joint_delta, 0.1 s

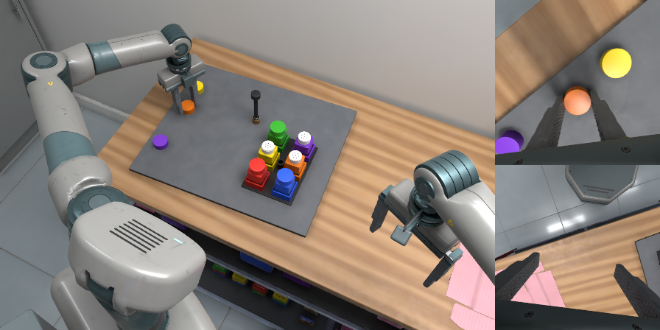R joints 112 32 -90 112 -68 94 -99, 510 -115 1098, 0 0 -100, 0 100 0, 128. L joints 73 84 -85 90 88 -79 -84, 477 661 830, 0 0 -100, 100 -1 0, 43. Torso joints 662. Base. Camera 68 -253 1958, 31 46 -83, 81 -59 -2

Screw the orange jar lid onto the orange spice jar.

L518501517516501464547495 B500500500
